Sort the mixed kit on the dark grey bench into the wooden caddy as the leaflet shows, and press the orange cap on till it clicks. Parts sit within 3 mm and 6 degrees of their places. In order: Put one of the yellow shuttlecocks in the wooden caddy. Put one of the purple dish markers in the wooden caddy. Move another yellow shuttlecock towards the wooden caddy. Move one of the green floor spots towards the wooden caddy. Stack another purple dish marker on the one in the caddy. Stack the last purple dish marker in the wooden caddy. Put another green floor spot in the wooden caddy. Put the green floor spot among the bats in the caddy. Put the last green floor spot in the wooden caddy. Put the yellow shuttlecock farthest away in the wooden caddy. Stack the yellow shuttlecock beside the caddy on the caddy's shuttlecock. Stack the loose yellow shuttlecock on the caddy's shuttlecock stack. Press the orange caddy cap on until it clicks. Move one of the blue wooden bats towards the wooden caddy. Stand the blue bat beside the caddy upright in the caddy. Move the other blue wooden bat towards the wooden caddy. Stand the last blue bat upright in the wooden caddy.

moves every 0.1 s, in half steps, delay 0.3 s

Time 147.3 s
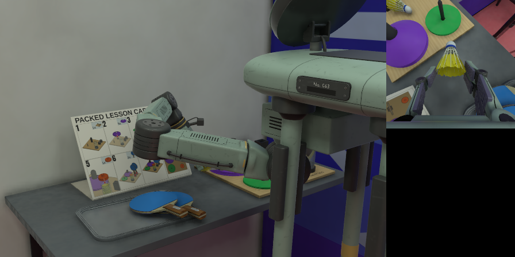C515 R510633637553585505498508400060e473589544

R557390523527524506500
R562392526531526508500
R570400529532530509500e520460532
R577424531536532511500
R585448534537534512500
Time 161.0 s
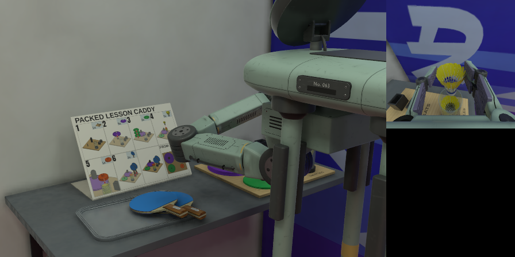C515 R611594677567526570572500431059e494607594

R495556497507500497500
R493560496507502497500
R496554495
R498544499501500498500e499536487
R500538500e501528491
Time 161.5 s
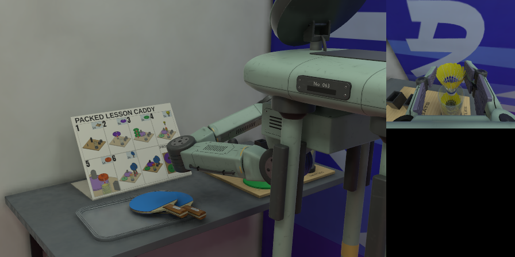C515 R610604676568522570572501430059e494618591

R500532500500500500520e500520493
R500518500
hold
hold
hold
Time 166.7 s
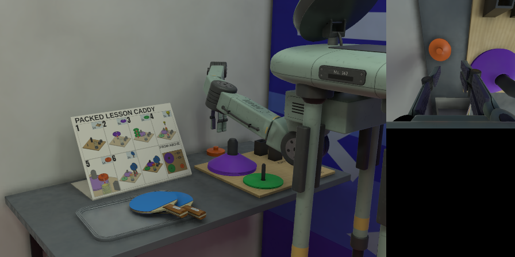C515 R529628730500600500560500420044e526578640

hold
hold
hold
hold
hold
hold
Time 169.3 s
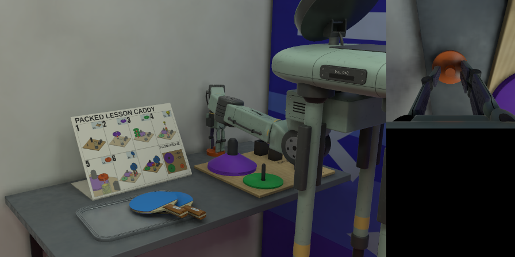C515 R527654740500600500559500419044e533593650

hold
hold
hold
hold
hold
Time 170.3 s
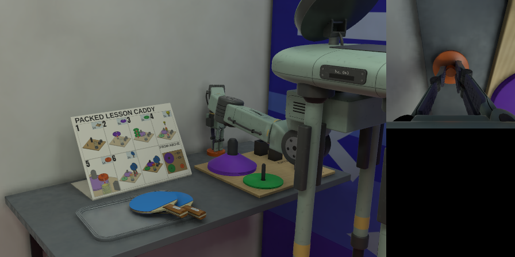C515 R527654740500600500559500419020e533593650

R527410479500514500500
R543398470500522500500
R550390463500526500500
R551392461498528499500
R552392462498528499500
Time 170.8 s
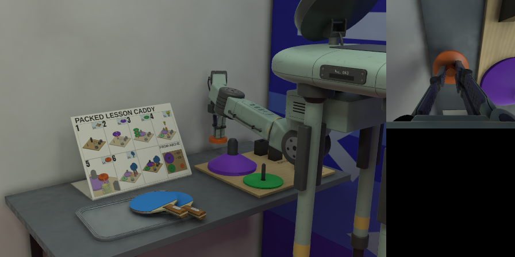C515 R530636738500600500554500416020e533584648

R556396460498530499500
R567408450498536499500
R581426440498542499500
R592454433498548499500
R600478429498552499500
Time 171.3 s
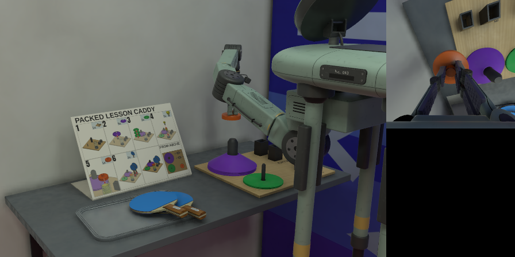C515 R546605727500600501528501404020e531565639

R603492424498556499500
R602498425497556498500
R602504425497554498500
R605510425498554499500
R605512425498554499500e507498507
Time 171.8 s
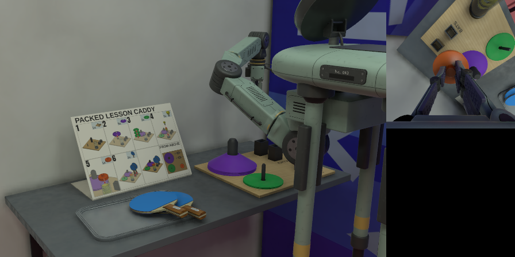C515 R568596710499600502487501401020e528560632

R605516425497556498500
R603520428497554498500
R595522433498550499500
R575516446498540499500
R551512461498528499500
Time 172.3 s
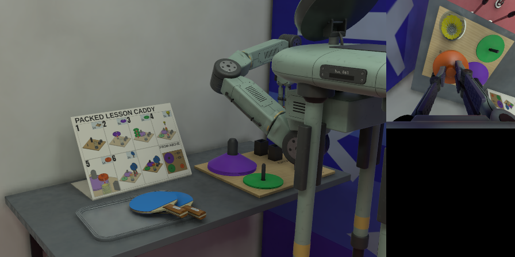C515 R595598690499600501441500419020e529560633

R526506481499514497500
hold
hold
hold
hold
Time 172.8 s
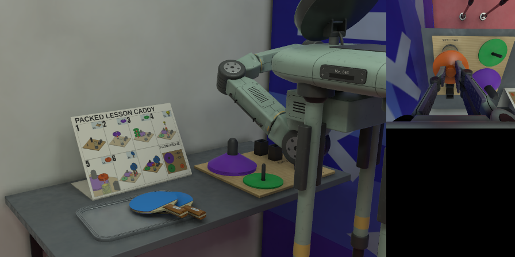C515 R612602678500600500419500441020e533562638

R502524501
R505544503498500499500
R504546505
R501534503
R500526500
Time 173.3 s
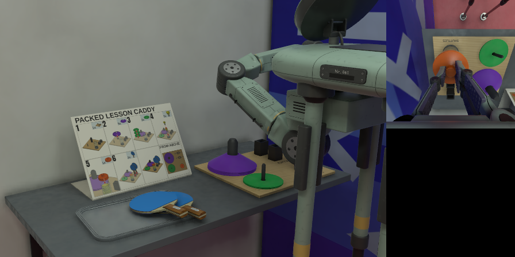C515 R612606678500600500419500441020e533564639

R500522500
R500520500
R500526500
R497532501
R497538501
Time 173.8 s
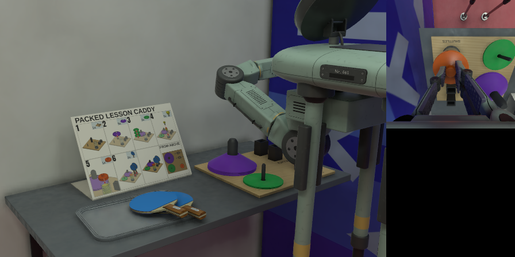C515 R613612678500600500419500441020e532566640

R497540501
R497542501
R496538502
R496532502
R496524502
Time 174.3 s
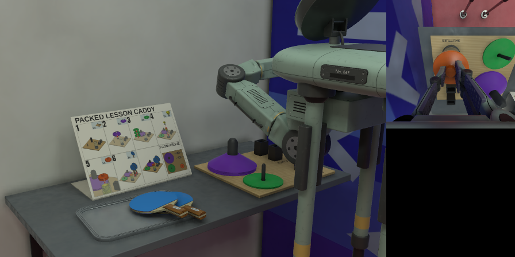C515 R613613678498600501419499441020e533566641

R496516502
hold
hold
R499504502
R499492502
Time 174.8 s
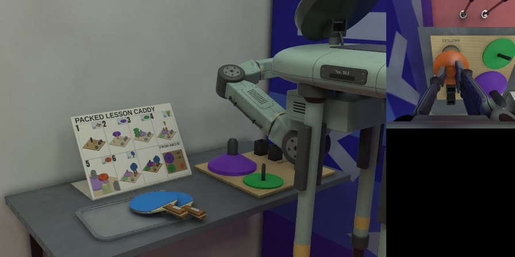C515 R613612678499600501419499441020e533566640

R499480502
R498470499
R500470500
R500474500
R500486500
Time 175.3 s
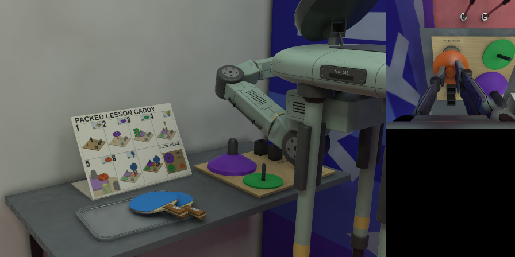C515 R613611678501600499419500441020e532566640

hold
hold
hold
hold
R498516499
R497532501
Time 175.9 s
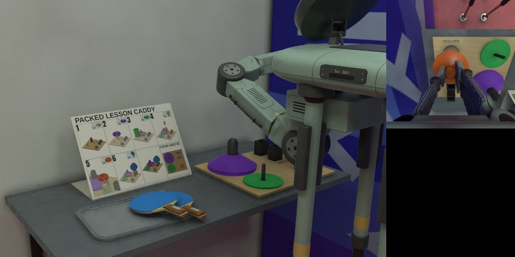C515 R613605678501600500419500441020e533564639

R497536501
R498526499
R500522500
R500520500
R500520500
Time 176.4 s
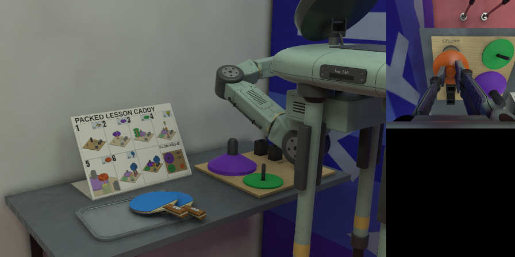C515 R612611678501600499419500441020e532566640

R500516500
R500516500
R500518500
R500520500
hold
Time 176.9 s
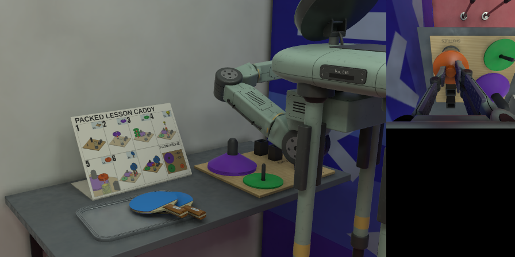C515 R612615678501600500419501441020e531568640

R502514501
R502506501
R502498501e504490498
R502492501
R502490501
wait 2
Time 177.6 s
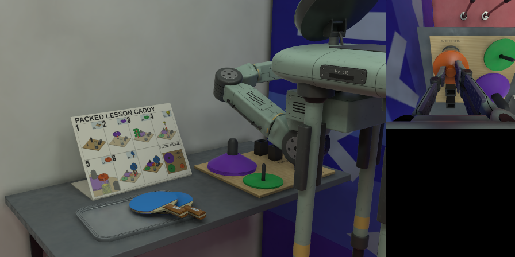C515 R612615678501600500419500441020e531568640

hold
R501496498500500500520
R501500498
hold
R500504500
hold
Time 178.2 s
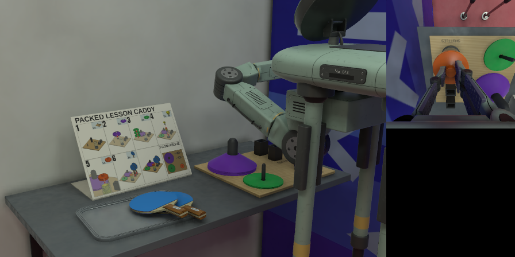C515 R612615678501600500419501441021e531567640

hold
hold
hold
R500476500
R497450498500498500506
R480440483500486500500
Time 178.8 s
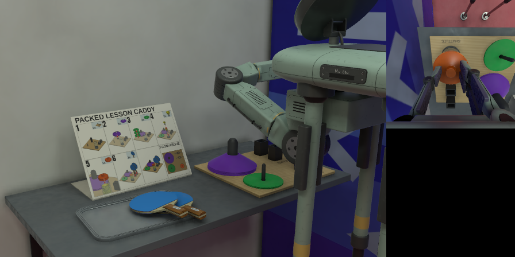C515 R612615678501600500419500441040e531567640

R459446467500472500500
R439462454498458499500
R429480443497450498500e439502432
R423488439497446498500e434520432
R424490440497446498500e438516422
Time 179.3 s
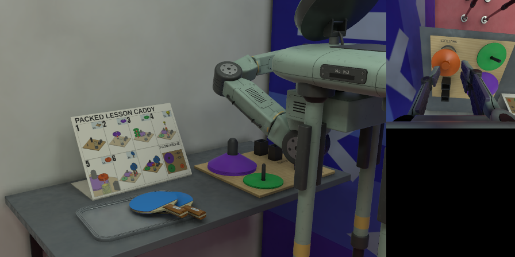C515 R608604675501600500426501433046e529562634

R423492439497446498500
R422492436496446500500
R421492438496446500500
R424492440496446500500
R423494439496444500500
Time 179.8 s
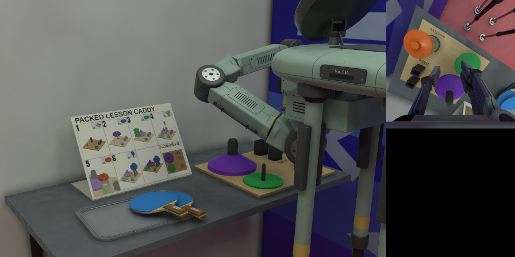C515 R586600658504600500470501405046e510563608

R423496439497446498500
R423496439497446498500e492502371
R423496439494446498500e503496369
R424498437494444498500
R424500440494446498500
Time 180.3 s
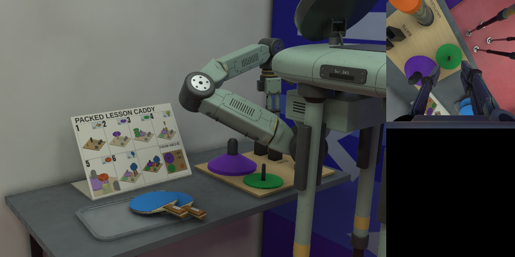C515 R568598643506600500514499401046e503566584

R424500440494446498500
R424500440494448498500
R423500439496446500500
R424502440494446501500e545500403
R423504439493446500500e554492408
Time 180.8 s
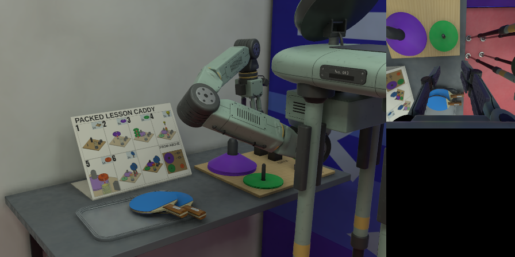C515 R546598625509600499564493423046e506570547

R424506440494448498500e563482417
R422512441494446498500e567478424
R423518439493446500500e559486438
R424526440493446500500e545502448
R426534441493448500500e536510459
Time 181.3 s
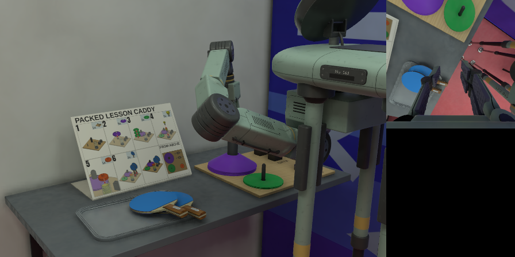C515 R528599611511599499590490458046e517570527

R423546439493446500500e532516461
R424556440493448500500e526518467
R423564439493446500500e522518473
R426566441493448500500
R426568441491448499500
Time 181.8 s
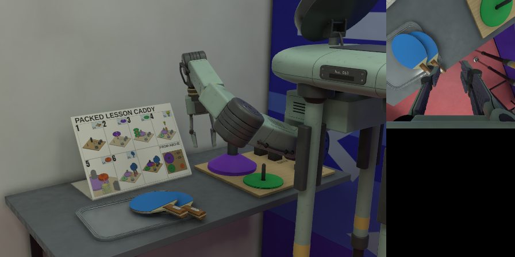C515 R505608593513599499598487513046e530571512

R430564446493452500500
R444552457494462501500
R462536471496474502500
R478518486497486501500
R492506497
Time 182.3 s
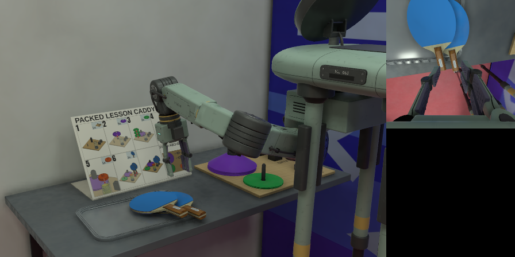C515 R488624579516599499584487553046e532576508

R499502502499500502500
hold
hold
R504524500
R507552500
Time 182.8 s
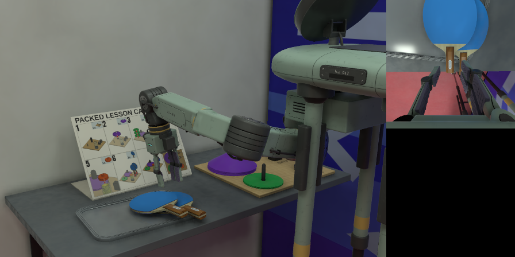C515 R482629575516599499576489564046e532577508

R510572499499500502500
R510572499
R507558500
R504544500502500501500
R504536500
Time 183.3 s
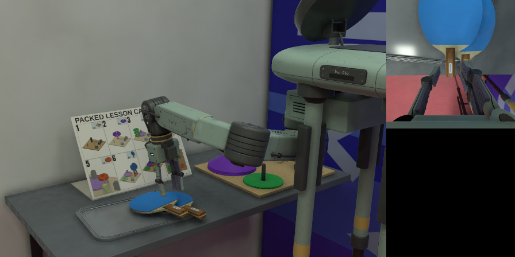C515 R484638575515599498576489564046e532581506

R506530499
R503518499
hold
R502500501
R502500501500500500464
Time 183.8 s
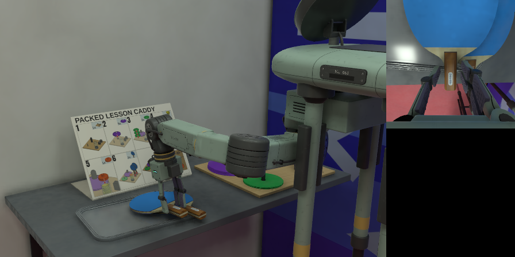C515 R485651575514599499577490564046e532587504

R500500500
hold
hold
hold
hold
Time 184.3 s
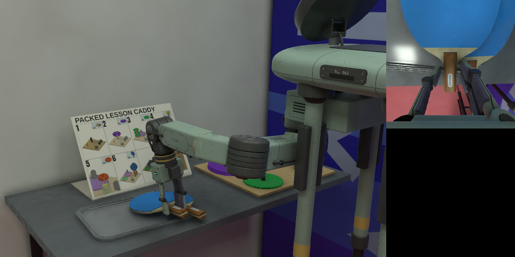C515 R486651575514599499577490564041e532588504

hold
hold
hold
hold
R500476500
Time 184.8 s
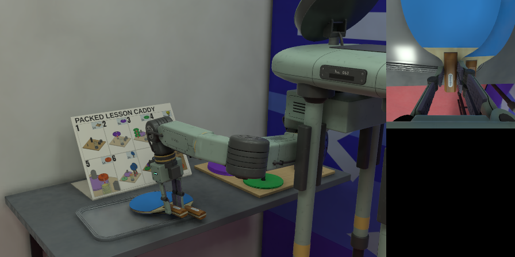C515 R486651575514599499576490564028e532588504

R500450500500502500500
R502436504502506501500
R505436508502514501500
R509456515504530500500
R515480524506544502500
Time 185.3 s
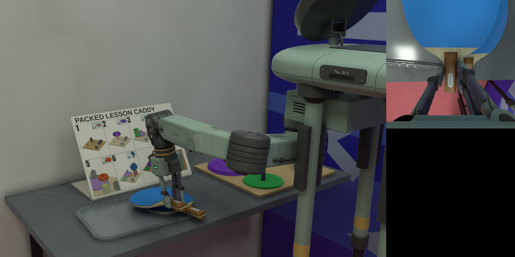C515 R486644575514599498577490563027e533585505

R518496528508552503500
R519500529508554503500
R518502528508552503500
R518504528508552503500
R518504528508552503500
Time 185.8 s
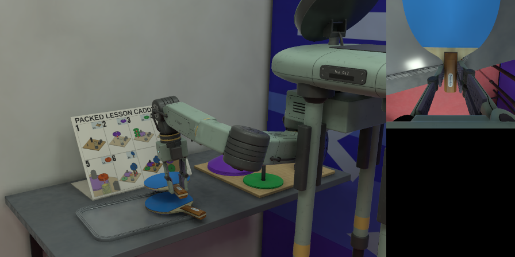C515 R490637581512599499596489527027e531584506

R519504529508552503500
R518504531508552503500
R518504531508554503500
R518504528506554502500
R518504528506552502500
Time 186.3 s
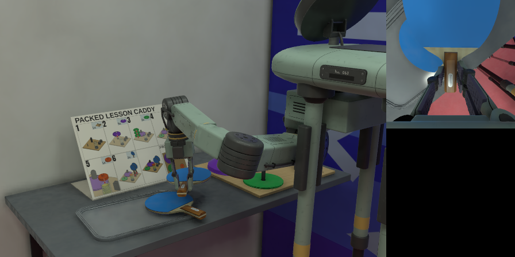C515 R494638588509600500598491483027e528588507

R518504528506550502500e492488509
R519504529505554503500e492476512
R518502528505552503500
R518504528506552502500
R519504529506554502500
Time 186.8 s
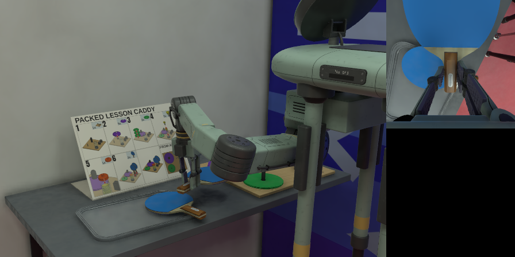C515 R499639596507600500578495438027e524590510

R519504529505554503500
R518502528505552503500
R518504528503552502500
R518504528502552504500
R519504529502552504500
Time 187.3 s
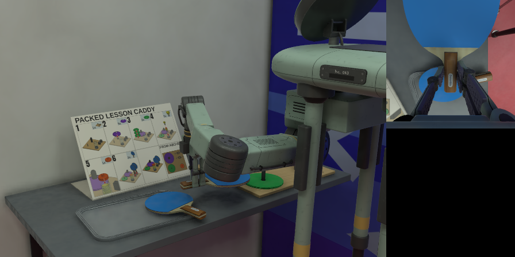C515 R504640603504600502539500408027e520592514

R519502529503552502500
R518502528503554502500
R518504528502554504500
R518504528501552503500
R519504529501552503500
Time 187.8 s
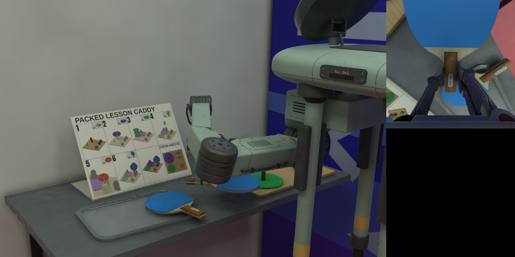C515 R509641611502600502490503400027e515595520

R519504529501554503500
R518504528501552503500
R518502528501552503500
R517502525500548504500
R515502521500542504500
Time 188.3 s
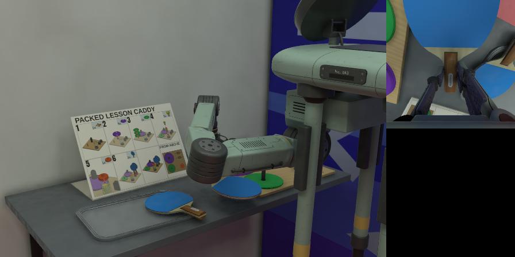C515 R514643618500600503444502417027e509598527

R509502513502526501500
R504500505
hold
hold
R500500500497500501500
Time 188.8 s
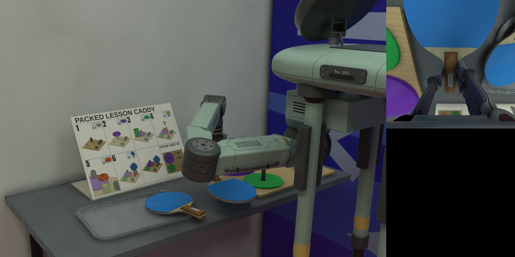C515 R517643624498600504419501442027e506600533

hold
hold
R500522500
R498544499499498497500
R498548499
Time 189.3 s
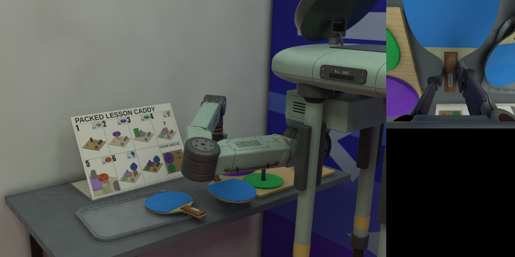C515 R517643624497600503419500442027e505599534

R499538497
R501530498
R500522500500500500519
R500512500
hold
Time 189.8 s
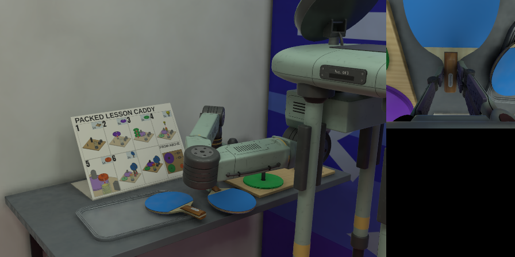C515 R517653623499600503419501441027e506604533

R500500500
hold
hold
hold
hold
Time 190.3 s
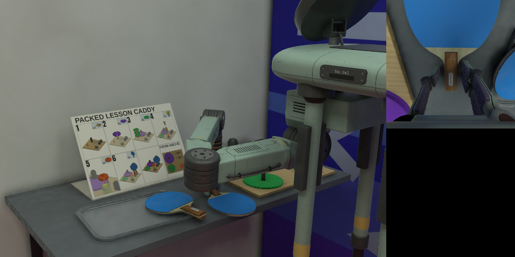C515 R517656623499600503419501441047e506606532

R500480500
R501458498
R501442498
R501438498
R501442498e502452497
R500452500e507438497
R500472500e507454497
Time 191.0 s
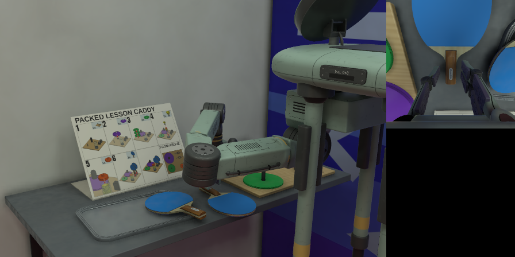C515 R517646623498600504419501441047e506600533

Re503484495
R500500500501500498500
hold
B499500501
B495500505
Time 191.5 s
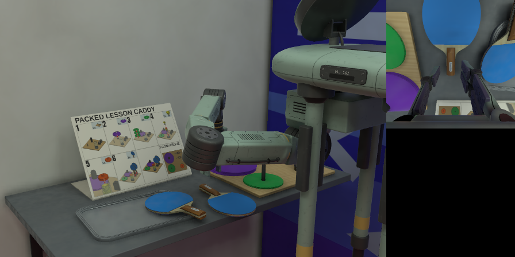C515 R517638623498600503419501441047e507591532

B486499513
B474497524
B464495533
R501498498 B455494542
B447492549
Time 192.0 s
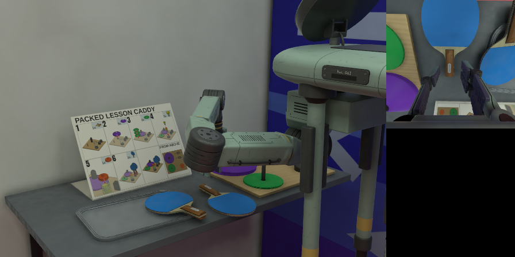C515 R517638620499600503420501439047e508592528

B442491555
B437490560
B434490563
B433489564
B433489563
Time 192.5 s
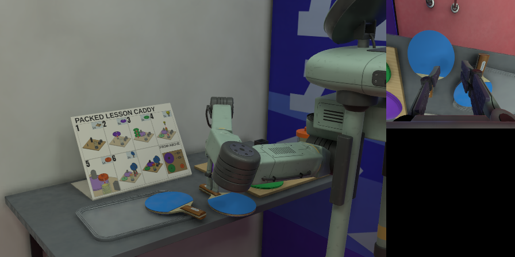C515 R524638580498600503433501426047e535592485

B433489563
B438491559
B443492554
B450493548
B457494540
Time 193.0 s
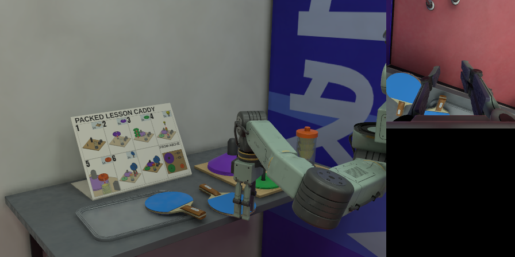C515 R542638533497600503452502412047e575592443

B467495532
B477497522
B487498513
hold
hold
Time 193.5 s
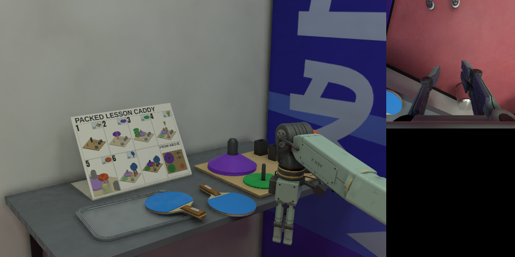C515 R559638507497600503465502406047e600592425

hold
hold
hold
hold
R497492523515492505486
